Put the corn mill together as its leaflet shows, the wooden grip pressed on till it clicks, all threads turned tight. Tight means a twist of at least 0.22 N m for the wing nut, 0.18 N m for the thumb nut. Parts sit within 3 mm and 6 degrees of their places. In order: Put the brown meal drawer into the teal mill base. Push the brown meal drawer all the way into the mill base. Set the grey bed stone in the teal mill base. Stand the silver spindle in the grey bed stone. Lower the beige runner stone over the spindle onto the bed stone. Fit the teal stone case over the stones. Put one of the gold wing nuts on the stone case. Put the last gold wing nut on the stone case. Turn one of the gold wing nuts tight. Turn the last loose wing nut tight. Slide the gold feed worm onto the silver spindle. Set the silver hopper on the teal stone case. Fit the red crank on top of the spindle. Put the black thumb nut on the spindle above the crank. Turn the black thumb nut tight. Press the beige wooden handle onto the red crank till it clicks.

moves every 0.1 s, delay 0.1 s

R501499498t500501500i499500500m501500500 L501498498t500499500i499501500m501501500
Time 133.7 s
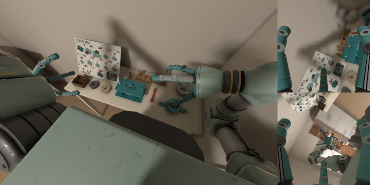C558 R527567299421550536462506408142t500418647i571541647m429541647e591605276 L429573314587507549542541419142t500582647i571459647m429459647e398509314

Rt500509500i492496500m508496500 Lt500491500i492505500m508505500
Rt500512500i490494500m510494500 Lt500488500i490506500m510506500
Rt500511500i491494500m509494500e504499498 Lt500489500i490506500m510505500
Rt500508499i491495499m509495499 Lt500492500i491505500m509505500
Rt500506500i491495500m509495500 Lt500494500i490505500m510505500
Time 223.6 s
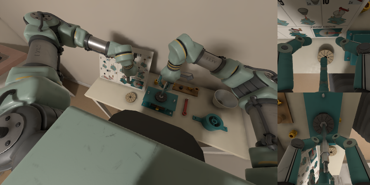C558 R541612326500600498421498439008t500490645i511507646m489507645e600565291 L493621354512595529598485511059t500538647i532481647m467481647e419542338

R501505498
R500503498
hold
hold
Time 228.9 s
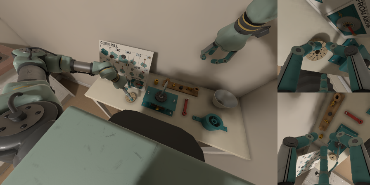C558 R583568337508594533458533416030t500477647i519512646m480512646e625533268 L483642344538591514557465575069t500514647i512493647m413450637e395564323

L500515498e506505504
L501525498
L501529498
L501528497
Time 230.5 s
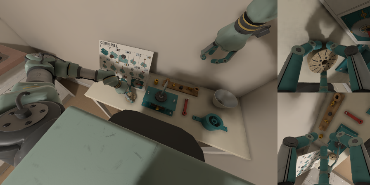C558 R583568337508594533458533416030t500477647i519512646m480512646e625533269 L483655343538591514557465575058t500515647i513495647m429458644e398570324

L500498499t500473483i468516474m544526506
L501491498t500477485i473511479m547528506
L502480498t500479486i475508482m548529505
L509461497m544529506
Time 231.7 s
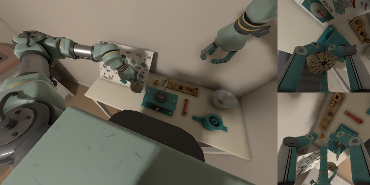C558 R582568337508594533458533416030t500477647i519512646m480512646e625533268 L497614341538591514557464574050t500509644i506500643m426459644e403553330

L540430493i475504483m543526506
L549439491
L558449490
L568466488t499481487i475503484m542526506
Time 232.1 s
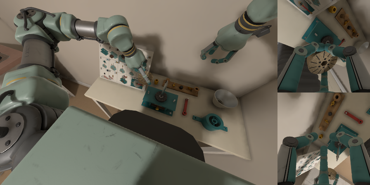C558 R582568337508594533458533416030t500477647i519512646m480512646e625533268 L510592339538591514557465574050t500509644i506499643m426459644e416540337

L572482488
L562498488
L547507491
L526508494t499482488i475502485m542525507
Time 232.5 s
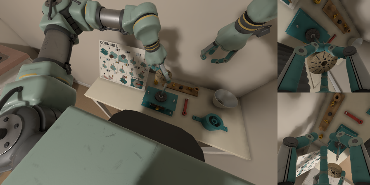C558 R582568337507594533458533416030t500477647i519512646m480512646e624533268 L531587335538592514557465574050t500508644i506499644m425460644e439534343

hold
L502501498
Lt499482489m541524507
hold
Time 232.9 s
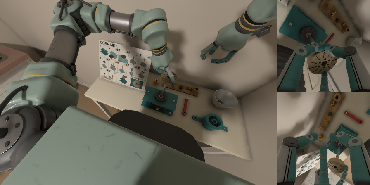C558 R582568336508594533458533416030t500477647i519512646m480512646e625533268 L537589334538591514557465574050t500508644i506499644m425460644e446535344

hold
Lt499483489i476501485m541523507
Lt499483489i476501486
L498498499t499483489m540523507
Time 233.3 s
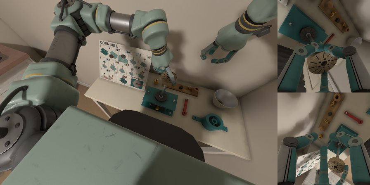C558 R582568336507594533458533416030t500477647i519512646m480512646e624533268 L537589335538591514557465574050t500508644i506498644m425459644e446535344

Lt499483489
Lt499484489i476500486
Lt499484490m539523507
Lt498484490
Lt498484490i476500487
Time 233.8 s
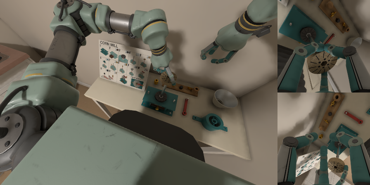C558 R582568336507594533458533416030t500477647i519512646m480512646e625533268 L536589335538591514557465574050t500508644i506498644m425459644e446535344

Lt498484490i476499487m539522507
L500500499499501500500t498484490m538522507
L501503499499502501500t498485491
L501508500499504501500t498485491
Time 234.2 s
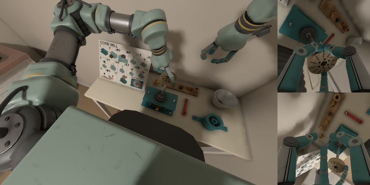C558 R582568336507594533458533416030t500477647i519512646m480512646e624533268 L536590335538592513558465574050t500507644i506498644m425459644e446536344

L502512500499505502500t498485491
L502515501500505501500t498485491i477499487m538521507
L501516500500504501500t498486491
L500515500t498486491
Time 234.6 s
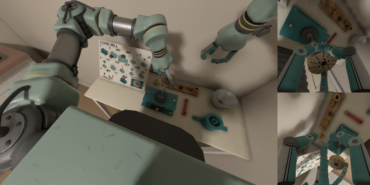C558 R582568336507594533458533416030t500477647i519512646m480512646e624533268 L537594335537592511562466571050t500507644i506498644m425458644e447538344

L499513499t498486491
L499509499t498486491
Lt498486492i477499488
Lt498486492
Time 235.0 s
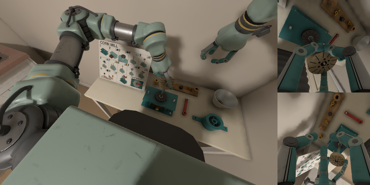C558 R582568336507594533458533416030t500477647i519512646m480512646e624533268 L537598335537592511563467570050t500507644i506498644m425458644e447541345

Lt498486492
Lt497486491
Lt497486491
Lt497487492m537521508
L500500499t497487492i478499488
L500501499499500501500t497487492
L500503499t497487492m538521508
L499503499t497487492
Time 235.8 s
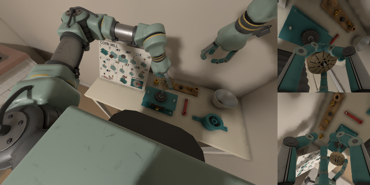C558 R582568336507594533458533416030t500477647i519512646m480512646e624533268 L537599335536593511563467570050t500507644i506497644m426458644e448542345

L499504499t497487492
L499504499t497487492
Lt497487492
Lt497487492
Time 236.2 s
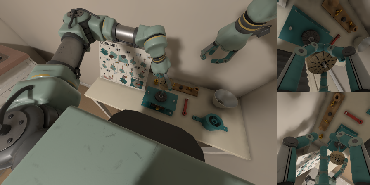C558 R582568336507594533458533416030t500477647i519512646m480512646e624533268 L537601335536593510563468570050t500507644i506497644m426457644e448543345

Lt497487492
Lt497487492
Lt497487492
Lt497487492
L499503498t497487492
L499512498t497487492m537522507
L499524498t497487492
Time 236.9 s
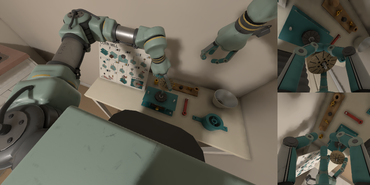C558 R582568336507594533458533416030t500477647i519512646m480512646e624533268 L537602335536593510563468570050t500507644i506497644m426457644e448543345

L499535499t497487492e503522501
L500541499t497487492
L499545499t497487492
L499544499t497487492m538522507
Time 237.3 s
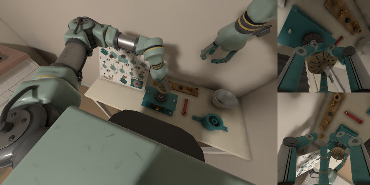C558 R582568336507594533458533416030t500477647i519512646m480512646e624533268 L538614336536593510563468570050t500507644i506497644m426458644e449552345

L499542498t497487492
L499534498t497487492
L499526498t497487492
L499518499t497487492m537521508
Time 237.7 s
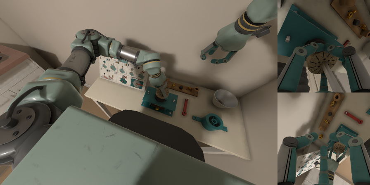C558 R582568336507594533458533416030t500477647i519512646m480512646e624533268 L538628335536593510563468570050t500507644i506497644m426458644e449560344

L500512499t497487492
L500508499t497487492
Lt497487492m538522507
Lt497487492
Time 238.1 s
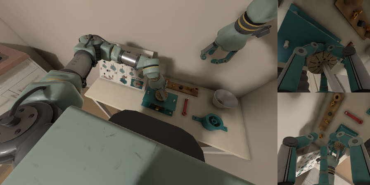C558 R582568336507594533458533416030t500477647i519512646m480512646e624533268 L538632335536593510563468570050t500507644i506497644m426457644e449563344

L499499499500500500500t497487492
Lt497487492m537522508
Lt497487492
Lt499503499i498497499m511507505
Lt500509498i507496500m485491490
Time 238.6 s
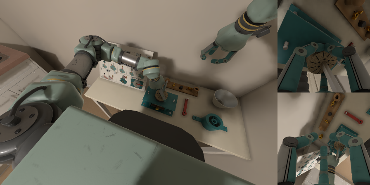C558 R582568336507594533458533416030t500477647i519512646m480512646e624533268 L538633336536593511563468570050t500507644i506497644m425458644e449563344

hold
Lt500510498i506495499m485490489
Lt500504501i508494500m490493491
Lt500502503i506496502m496497497
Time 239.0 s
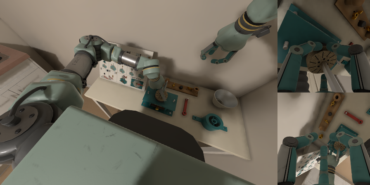C558 R582568337507594533458533416030t500477647i519512646m480512646e625533268 L538632336536593510563468570074t500518642i513493644m411449634e449563344

Lt500500504i504498503m500500501
Li501500503
L499499498501500500500i499500501
hold
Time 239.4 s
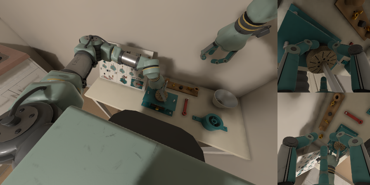C558 R582568337507594533458533416030t500477647i519512646m480512646e624533268 L538633336536593510563468570080t500519646i518490646m409447633e449563344

Li499500500m501501501
hold
hold
R507513489495494498500t500492500i508504501m492504501 L494485498
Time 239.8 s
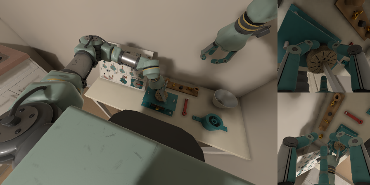C558 R582568337507594533458533416030t500477647i519512646m480512646e624533268 L538633335536593511563467570078t500519646i517490647m410448634e449563344

R516528478489488495500t500483500i515508501m485508501 L489471496
R525544466483482493500t500476499i521512500m479512500 L485454495
R531552459480478492500t500474500i524514500m476514500 L485445494e484462502
R533557456478476493500t500473499i525514499m475514499e511510485 L487439495e487458501
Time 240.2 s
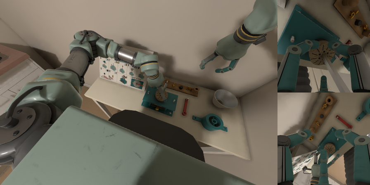C558 R588577329509597523471524407066t500457647i535520647m465520647e627535265 L534623335536593511563467570078t500519646i517490647m410448634e447559344

R534559455477475494500t500481500i518511500e515520480 L491437496e492457500
R534560454477475496500m490506499 L494436497e494458498
R535560454476474497500 L492437499501500502500
R535560454476474499500 L481444506505499506500
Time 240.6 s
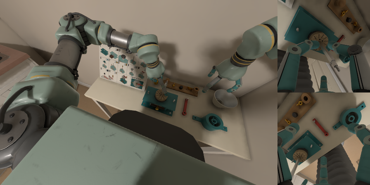C558 R599597315512599501499501400113t500435647i556532647m444532646e633540258 L532604334536593511563467570078t500519646i517490647m410448634e443545345

R534560454476474500500 L466453513509498512500
R533561454476475502500 L450467522512497515500
R532559456477476503500 L439478529512497515500
R525554466482482503500 L433486533509497512500
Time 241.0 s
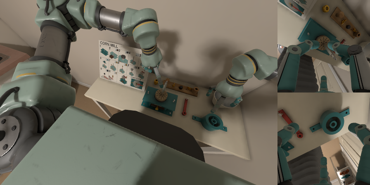C558 R612620298515596475531471409114t500435647i556533647m444532646e636548252 L518589341522595523566468568078t500519646i517490647m410448634e435528341

R516545478488488502500 L431489534506498510500
R507530489 L436491531504498507500
L446493526503499505500
L464495517
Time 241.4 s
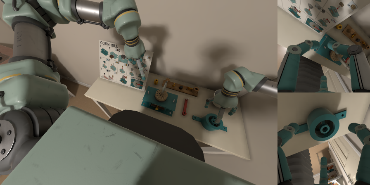C558 R616632292516593466541463417114t500435647i556533647m444532646e636554252 L497586351513595529568470567078t500519646i517490647m410448634e419525335

L481497508501500502500
hold
hold
hold
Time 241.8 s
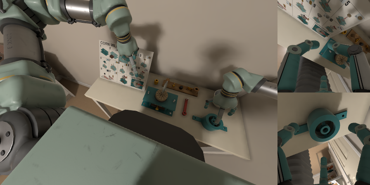C558 R616632292516593466541463417114t500435647i556533647m444532646e636554252 L492586354512595530568471567078t500519646i517490647m410448634e415525334

hold
hold
hold
R498498499
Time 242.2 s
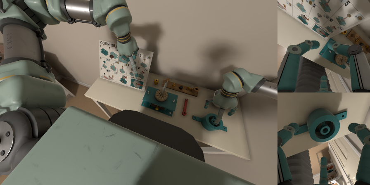C558 R616632292516593466541463417114t500435647i556533647m444532646e636554252 L492586354512595530568471567078t500519646i517490647m410448634e415525334

hold
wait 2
Rt500513500i508504500m494503501
Rt500522500
Rm494504500
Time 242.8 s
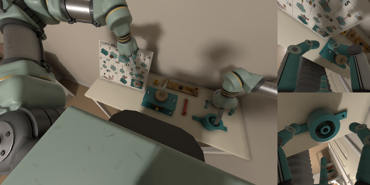C558 R616632292516593466541463417115t500441647i560535647m441534647e636554252 L493586354512595530568471567078t500519646i517490647m410448634e415525334

Rm496502500
hold
Rt500502500m498501500
Rt500501500
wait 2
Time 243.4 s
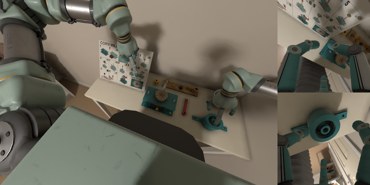C558 R616632292516593466541463417112t500457647i564537647m435537647e636554252 L493586354512595530568471567078t500519646i517490647m410448634e415525334

hold
hold
R500499499
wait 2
R501510498
R501520498
R501529498
R501531498
R501531498
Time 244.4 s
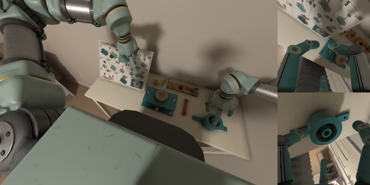C558 R616639292516593466541463417112t500457647i564537647m435537647e636558253 L493586354512595530568471567078t500519646i517490647m410448634e415525334

R500529498
R500525498
R501520496
R501513496
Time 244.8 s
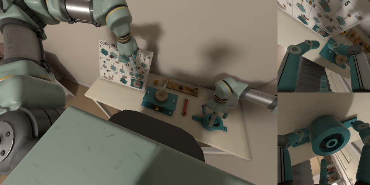C558 R617648291516593466541463417112t500457647i564537647m435537647e635564253 L493586354512595530568471567078t500519646i517490647m410448634e415525334

hold
hold
hold
hold
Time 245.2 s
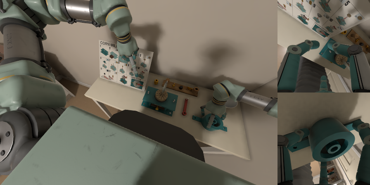C558 R617651291516593466541463417112t500457647i564537647m435537647e634565253 L493586354512595530568471567078t500519646i517490647m410448634e415525334

Rt500490500i494497500m507496500
Rt500494500i491495500m510494500
Rm510495500
Rt500499500i492495500m510495500
Ri491495500m499501500
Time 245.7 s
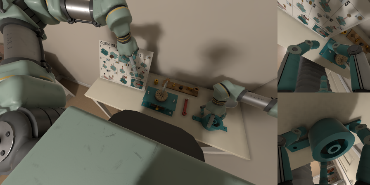C558 R617651291516593466541463417104t500451647i556533647m443533647e635565253 L493586354512595530568471567078t500519646i517490647m410448634e415525334

Rt500488500i501501500m501500500
Rt500498500i490494501m512493501
Rt500514498i473485498m530483498
Rt500532494i456475490m546474490
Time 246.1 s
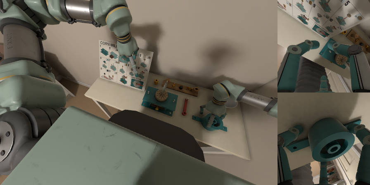C558 R617651291516593466541463417100t500449647i554529647m445529647e635565253 L493586354512595530568471567078t500519646i517490647m410448634e415525334

Rt500531492i452474487m549474487
Rt500520495
Rt500519495m548479488 L500499500
R499496500
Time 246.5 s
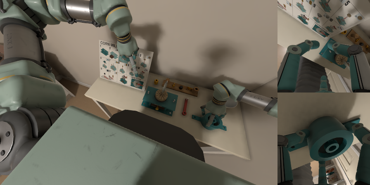C558 R617651291516593466540463417090t500459646i553526647m447525647e635565253 L493586354512595530568471567078t500519646i517490647m410448634e415525334

R499488500m548480488
R494474502i452479488
R484455507t500521494i452481488m547481488
R473441512
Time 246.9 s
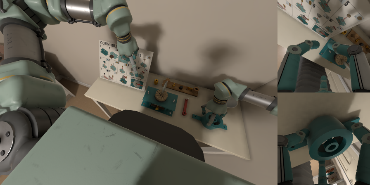C558 R616647291516593467541463417089t500458646i554524647m448524647e634563252 L493586354512595530568471567078t500519646i517490647m410448634e415525333

R465431516
R461429517
R460428518
R461429518499499499500i451482488
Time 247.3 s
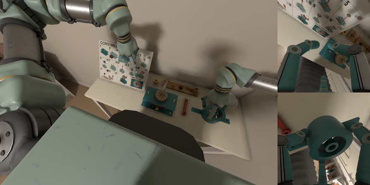C558 R606626297516593467541463416089t500458646i554524647m447524647e633553258 L493586354512595530568471567078t500519646i517490647m410448634e415525334

R461430518e479462528
R459431518
R456434519
R452438522
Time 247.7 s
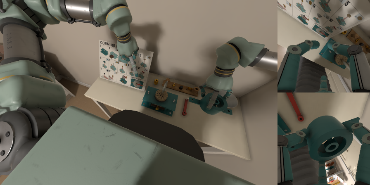C558 R593604303517593467541463417089t500458646i553524647m447524647e627540266 L493585354512595530568471567078t500519646i517490647m410448634e415525333

R448443524
R443452527i450483488m547482488
R438461529
R433473531
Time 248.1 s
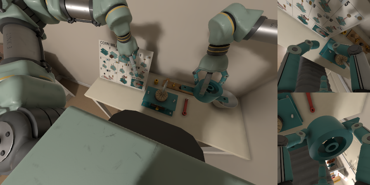C558 R577587311517593467541462417089t500458646i553524647m447524647e616528277 L493585354512595530568471567078t500519646i517490647m410448634e415525333

R430483533
R429491533e433503541
R429495533e430504536
R436500529
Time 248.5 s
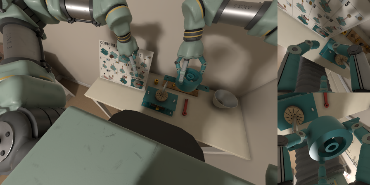C558 R555582322517593466541462417089t500458646i553524647m447524647e596524290 L493585354512595530568471567078t500519646i517490647m410448634e416525333

R450507523
R468509514
R484507506
hold
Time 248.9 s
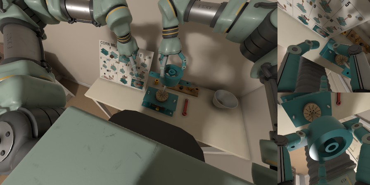C558 R539584330517592466541462417089t500458646i553524647m447524647e579527298 L493586353512595530568471567078t500519646i517490647m410448634e416525333

hold
Rt500520494i450483487m548482487
hold
hold
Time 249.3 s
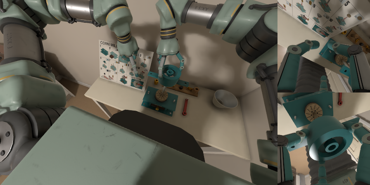C558 R538585331517593467541462417089t500458646i553524647m447524647e576528299 L493586354512595530568471567078t500519646i517490647m410448634e416525333

hold
R501497498
hold
R502497497
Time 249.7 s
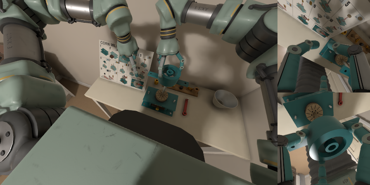C558 R538585331517593467541462417089t500458646i553524647m447524647e577528299 L493586354512595530568471567078t500519646i517490647m410448634e416525333

hold
Rt500519495i449484487
hold
hold
R501507497
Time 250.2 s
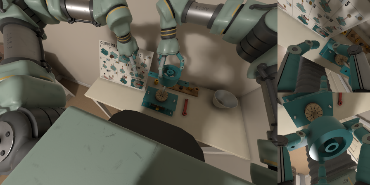C558 R538585331517593467541463417089t500458646i553525647m447524647e577528299 L493586354512595530568471567078t500519646i517490647m410448634e416525333

R501516495m549483487
R502528494
R502532493
R502534495501501500500
